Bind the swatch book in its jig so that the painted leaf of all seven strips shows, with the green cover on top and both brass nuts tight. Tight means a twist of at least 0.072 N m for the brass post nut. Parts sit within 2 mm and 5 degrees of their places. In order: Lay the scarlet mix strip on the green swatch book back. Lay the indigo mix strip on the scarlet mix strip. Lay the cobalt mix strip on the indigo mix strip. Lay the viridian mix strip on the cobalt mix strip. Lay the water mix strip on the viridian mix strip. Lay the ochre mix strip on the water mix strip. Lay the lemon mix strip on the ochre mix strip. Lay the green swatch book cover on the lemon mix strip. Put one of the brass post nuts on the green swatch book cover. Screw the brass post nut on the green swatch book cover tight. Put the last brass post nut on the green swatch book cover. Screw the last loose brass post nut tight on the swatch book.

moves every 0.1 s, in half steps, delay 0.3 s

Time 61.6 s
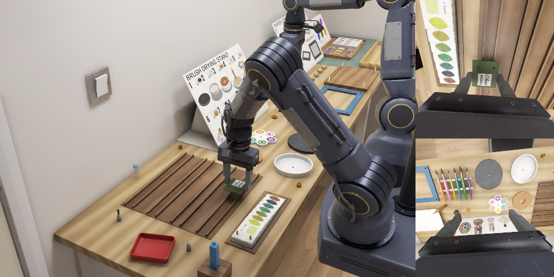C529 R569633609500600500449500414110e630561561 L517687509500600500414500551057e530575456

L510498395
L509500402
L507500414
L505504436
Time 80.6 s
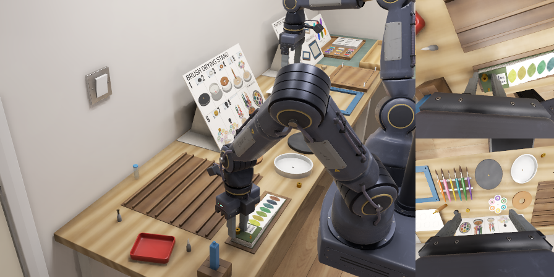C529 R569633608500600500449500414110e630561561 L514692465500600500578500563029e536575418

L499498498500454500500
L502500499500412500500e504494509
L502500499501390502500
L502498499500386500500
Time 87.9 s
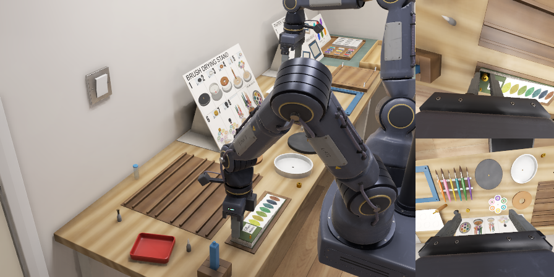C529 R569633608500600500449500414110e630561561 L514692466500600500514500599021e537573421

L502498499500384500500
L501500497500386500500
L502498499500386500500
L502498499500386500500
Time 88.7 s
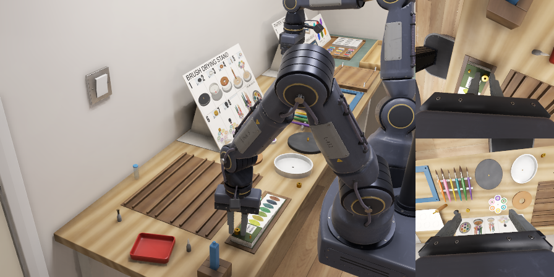C529 R569633608500600500449500414110e630561561 L514691465500600500401500513021e540570427

L502498499500386500500
L502498499500386500500
L502500499500386500500
L500500500500384500500
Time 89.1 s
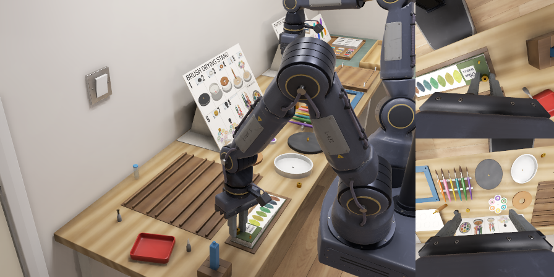C529 R569633608500600500449500414110e630561561 L514691465500600500432500427021e541567432

L502498499500386500500
L502498499500386500500
L502500499500388500500
L500500500500384500500e503496518
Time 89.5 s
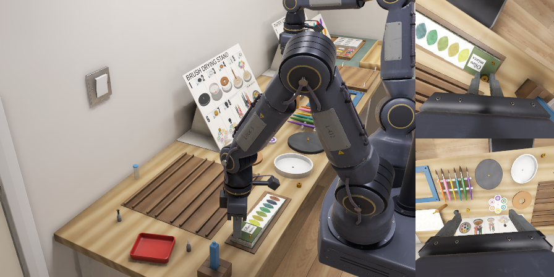C529 R569633608500600500449500414110e630561561 L514691466500600500500500400021e542566435

L501498497500384500500
L501498497500384500500
L502498499500394500492
L500498500501434502500
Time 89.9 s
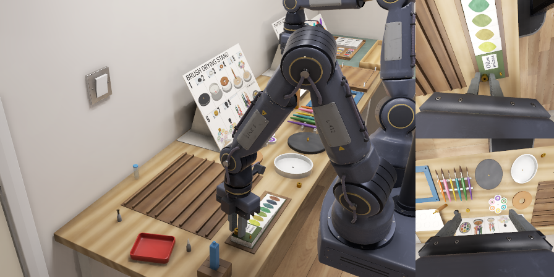C529 R569633608500600500449500414110e630561561 L514691465500600500581500442021e544565440

L502500499501476502500
L502500499500496500500
L502500499499500498494
hold
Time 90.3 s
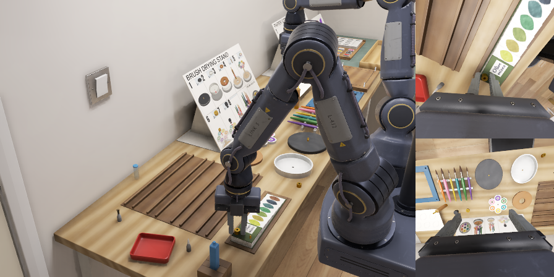C529 R569633608500600500449500414110e630561561 L514691466500600500599500489014e545564444

L502500499500502500494
hold
hold
L502500499500546500500
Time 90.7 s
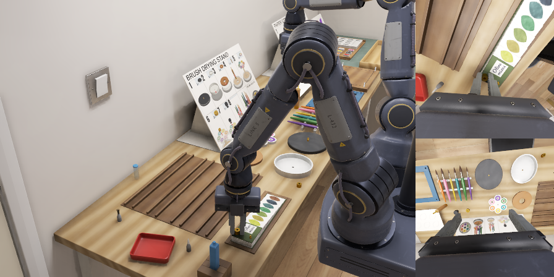C529 R569633608500600500449500414110e630561561 L514691466500600500599500489014e545564444

L502500499500594500500
L502500499500612500500
L502500499500612500500
L502500499500616500500
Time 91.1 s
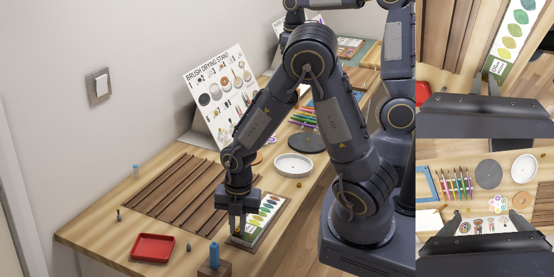C529 R569633608500600500449500414110e630561561 L514691466500600500590500456014e545565442

L501500497500614500500
L501500497500612500500
L502500499500612500500
L502500499500614500500
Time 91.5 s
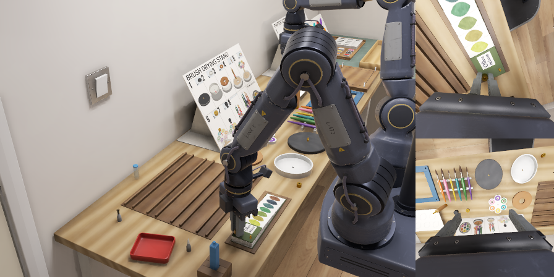C529 R569633608500600500449500414110e630561561 L514691466500600500536500407014e543565438

L502500499500614500500
L502500499500614500500
L502500499500612500500
L502500499500614500500
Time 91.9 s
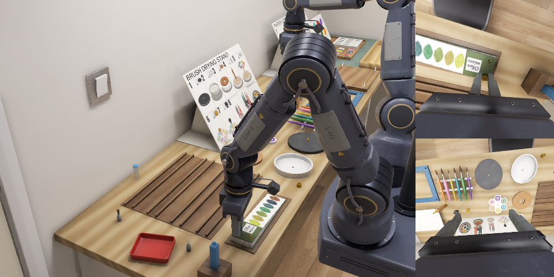C529 R569633608500600500449500414110e630561561 L514691466500600500446500416014e542567433

L502500499500616500500
L501500497500614500500
L501500497500614500500e489512478
L502500499500612500500
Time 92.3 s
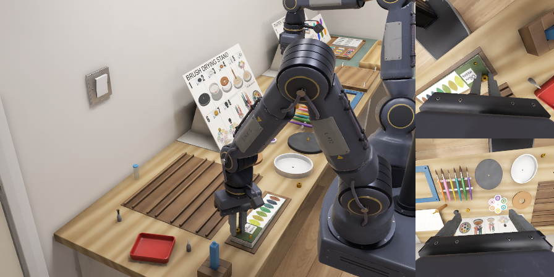C529 R569633608500600500449500414110e630561561 L514691466500600500403500474014e541568430

L502500499500614500500
L502500499500614500500
L502500499500618500500
L502500499500614500500
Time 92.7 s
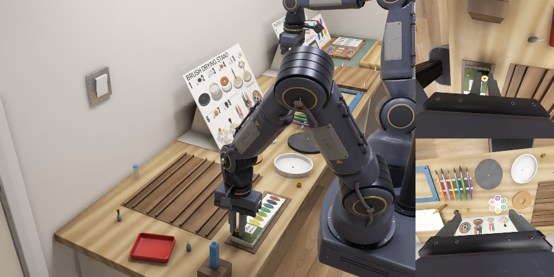C529 R569633608500600500449500414110e630561561 L514691465500600500422500563014e539571425

L502500499500612500500
L502500499500614500500
L502500499500614500500
L502500499500614500500
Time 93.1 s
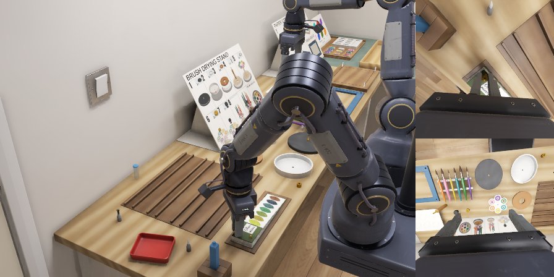C529 R569633608500600500449500414110e630561561 L514691465500600500486500599014e538572422

L502500499500610500514
L502500499502568499507
L502500499502526499500
hold
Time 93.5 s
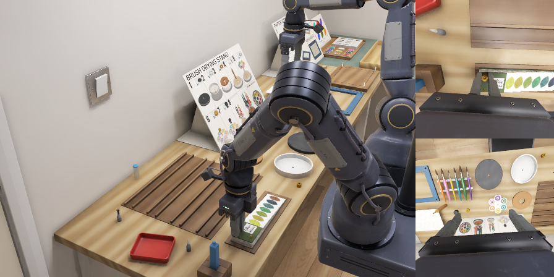C529 R569633608500600500449500414110e630561561 L514691465500600500564500577014e536574419

hold
hold
L499500498500492500500
L499500498500452500500e499500503
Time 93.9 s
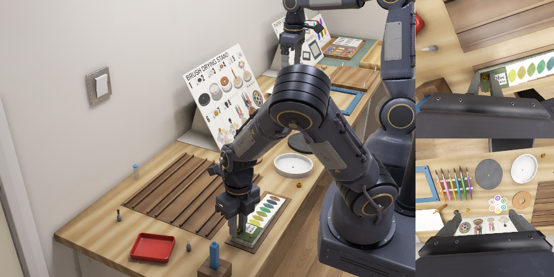C529 R569633608500600500449500414110e630561561 L514692465500600500579500562021e536575417

L502498499500408500500
L502498499500386500500
L502498499500382500500
L502498499498384501500
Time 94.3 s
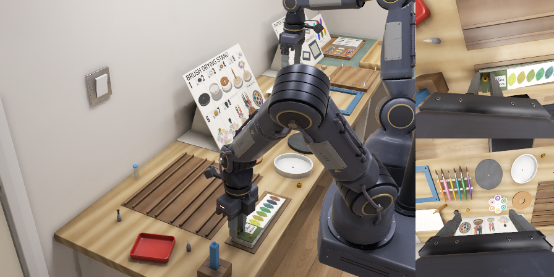C529 R569633608500600500449500414110e630561561 L514692465500600500562500578021e536575417

L502498499498382501500
L502498499500382500500
L502498499500380500500
L500498500500380500500
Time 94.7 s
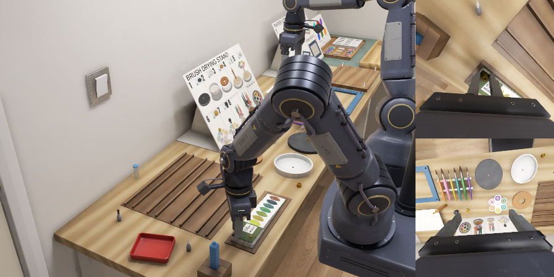C529 R569633608500600500449500414110e630561561 L514692465500600500481500598021e537573421

L500500500500382500500
L502500499500384500500
L502498499500382500500
L502498499500384500500
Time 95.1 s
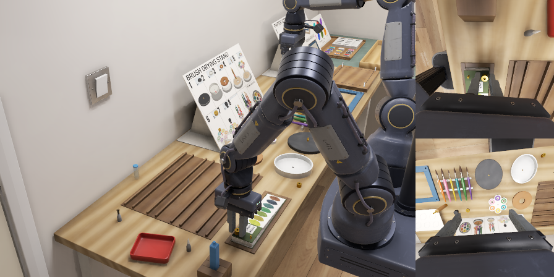C529 R569633608500600500449500414110e630561561 L514691465500600500413500549021e539570425

L502498499500384500500
L502498499500384500500e503496514
L502500499500382500500
L502500499500382500500
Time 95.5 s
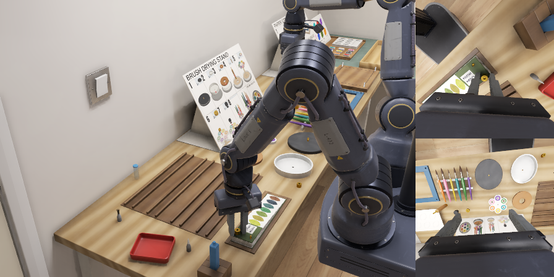C529 R569633608500600500449500414110e630561561 L514692465500600500406500465021e540568429

L502498499500386500500
L502498499500382500500
L502498499500390500492
L502500499500430500500
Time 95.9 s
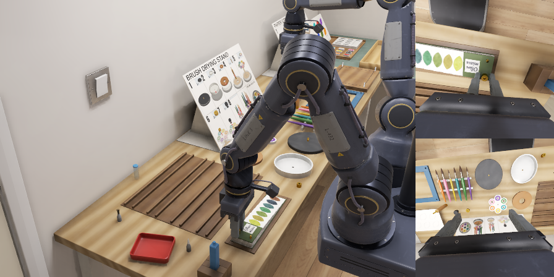C529 R569633608500600500449500414110e630561561 L514691465500600500475500403021e542567434

L500500500500474500500
L502500499500496500494
hold
L502500499500500500494
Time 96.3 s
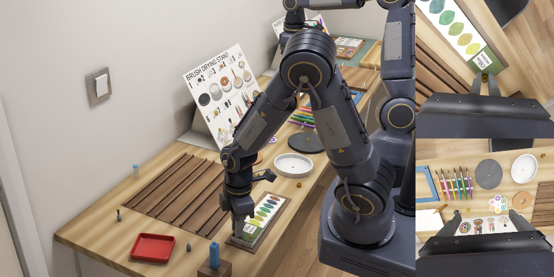C529 R569633608500600500449500414110e630561561 L514691465500600500527500404015e543566437

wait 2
L502500499500544500500
L502500499500588500500
L501500497500606500500
L501500497500606500500
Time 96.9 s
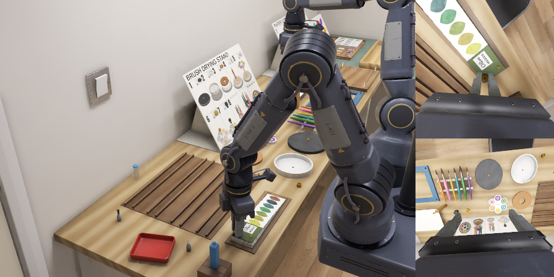C529 R569633608500600500449500414110e630561561 L514691465500600500525500403014e543566437

L501500497500604500500
L502500499500604500500
L502500499500604500500
L502500499500606500500
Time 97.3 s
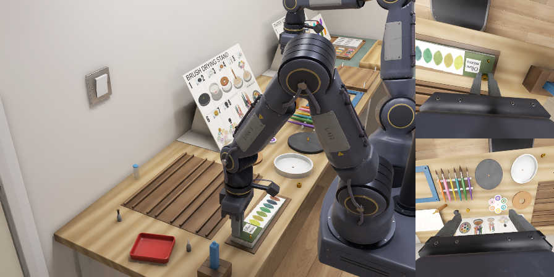C529 R569633608500600500449500414110e630561561 L514691465500600500442500419014e541567432

L502500499500608500500
L502500499500606500500
L502500499500606500500
L502500499500606500500
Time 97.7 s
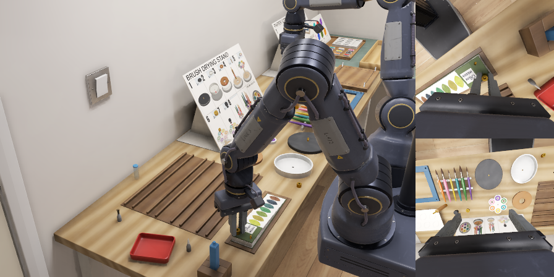C529 R569633608500600500449500414110e630561561 L514691465500600500404500473014e540568430

L502500499500606500500e489512478
L502500499500606500500
L501500497500606500500
L500500500500600500500
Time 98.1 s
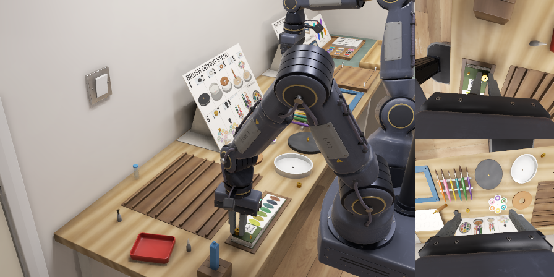C529 R569633608500600500449500414110e630561561 L514691466500600500418500557014e539570425

L502500499500560500500
L502500499500522500500
hold
hold
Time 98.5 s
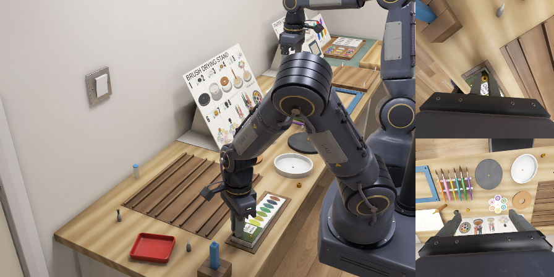C529 R569633608500600500449500414110e630561561 L514692465500600500469500595013e537572422

L502500499500526500500
L502500499500550500500
L502500499500538500500
hold
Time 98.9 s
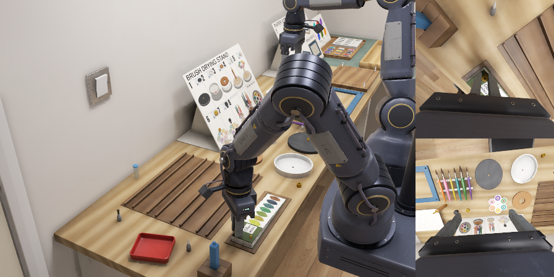C529 R569633608500600500449500414110e630561561 L514692466500600500478500598013e537572422

hold
L502500499500530500500
L502500499500554500500
L501500497500542500500
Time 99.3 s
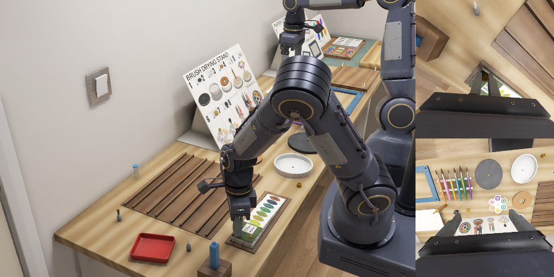C529 R569633608500600500449500414110e630561561 L514692466500600500494500600013e537573421

hold
hold
hold
L502500499500500500514
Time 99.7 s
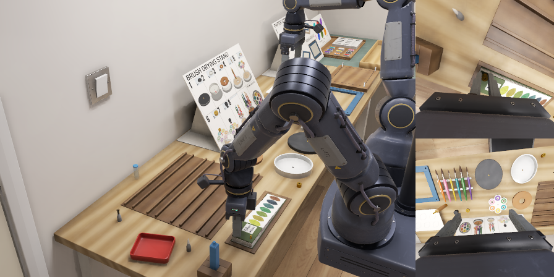C529 R569633608500600500449500414110e630561561 L514692466500600500521500598014e537573420

L502500499500500500512
hold
hold
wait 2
L500496500
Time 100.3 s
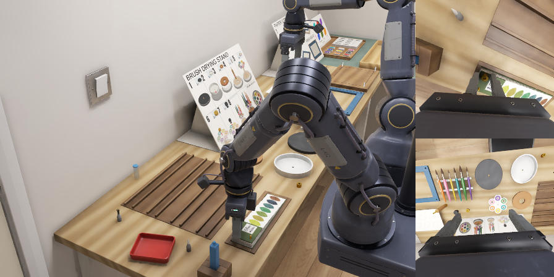C529 R569633608500600500449500414110e630561561 L514692465500600500521500598026e536573420

L500494500
L505488502500494500500
L513478510500484500500
L528476528500462500500
L545482549501434502500
L558492561500414500500
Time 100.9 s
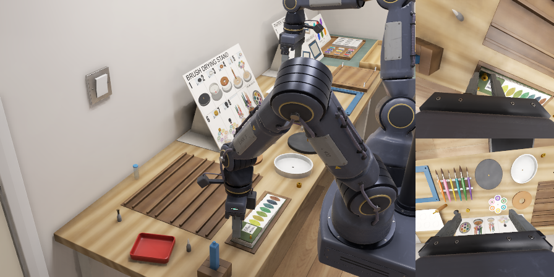C529 R569633608500600500449500414110e630561561 L514691466500600500519500598026e537573420

L562496566500406500500
L564498569502402499500
L564500569502402499500
L565500567500402500500
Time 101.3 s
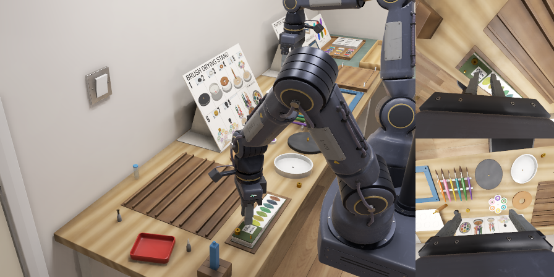C529 R569633608500600500449500414110e630561561 L522687475500600500477500597026e539570426

L564500569500402500500
L567498572502398499500
L569498572502396499500
L570498574500394500500e522498584
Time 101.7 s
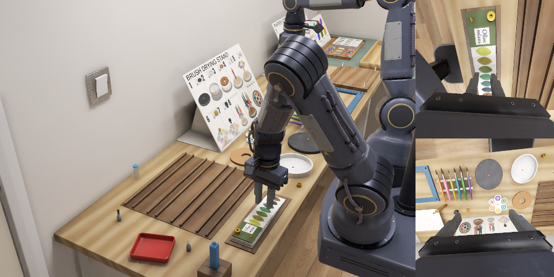C529 R569633608500600500449500414110e630561561 L535687490500600500419500558026e537569439

L570500575500394500500
L568500574502394499500
L564504569502400499500
L558510561502412499500
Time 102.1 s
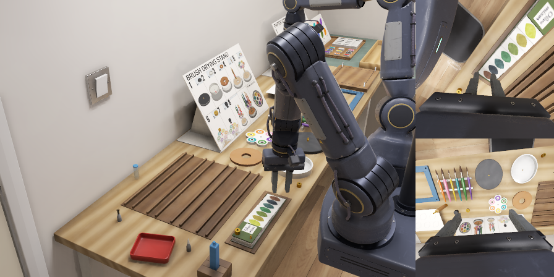C529 R569633608500600500449500414110e630561561 L549687506499600500401499486026e541568457

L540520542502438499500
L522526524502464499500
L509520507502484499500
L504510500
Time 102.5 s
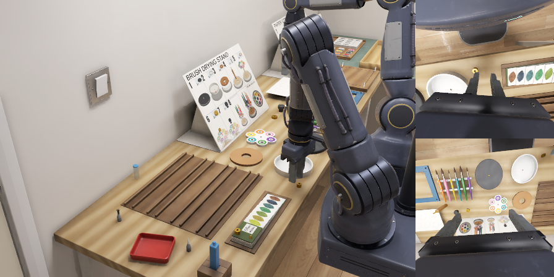C529 R569633609500600500449500414110e630561561 L564689523499600500440499420026e553568478

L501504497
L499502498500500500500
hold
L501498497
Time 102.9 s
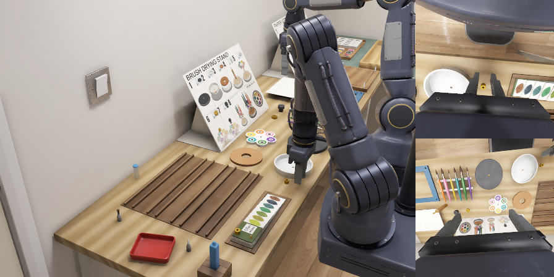C529 R569633609500600500449500414110e630561561 L566693525500600500449500414026e554570482

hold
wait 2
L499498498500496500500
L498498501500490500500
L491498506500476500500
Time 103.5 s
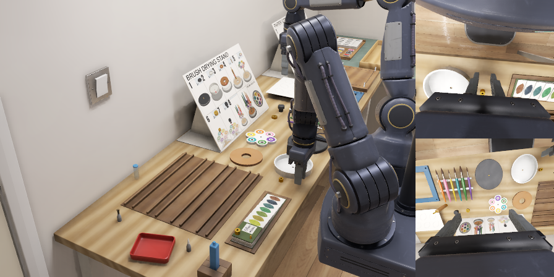C529 R569633609500600500449500414110e630561561 L566693525500600500449500414026e554570482

L486498508500458500500
L478498511500440500500
L477498513500428500500
L474498515501422502500
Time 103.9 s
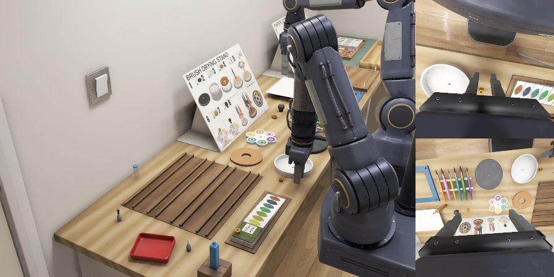C529 R569633609500600500449500414110e630561561 L564692526500600500461500408026e555570482

L474496517501422502500
L474496517502420499500
L475496514502424499500e508502510
L477498511500432500500e508504510
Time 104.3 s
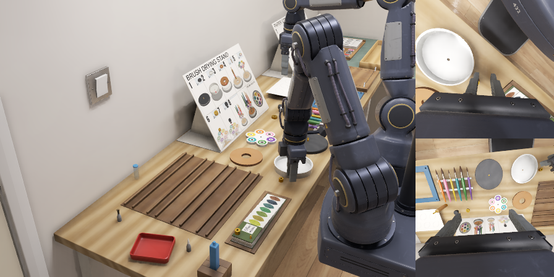C529 R569633609500600500449500414110e630561561 L558692529500600500521500402026e559569485

L482498509500448500500e510504509
L489498504501468502500e507502508
L496498501501484502500e503500503
hold
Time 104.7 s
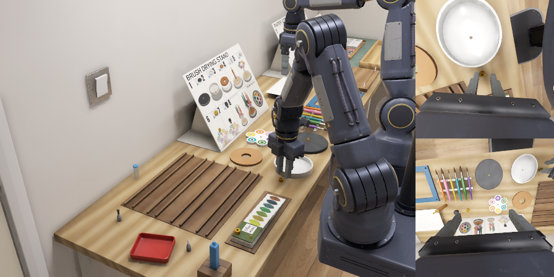C529 R569633609500600500449500414110e630561561 L553692532500600500565500424026e561570487

hold
hold
hold
L499498498
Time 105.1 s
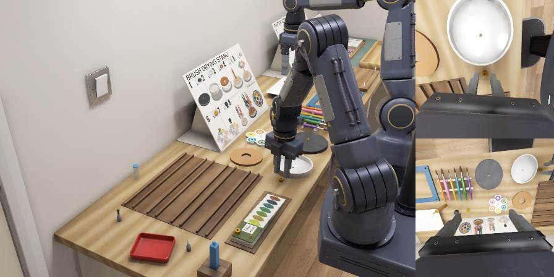C529 R569633609500600500449500414110e630561561 L553692533500600500570500429026e561570487

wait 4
L501504497
L501510497
L500520496
L500528496
L500524496
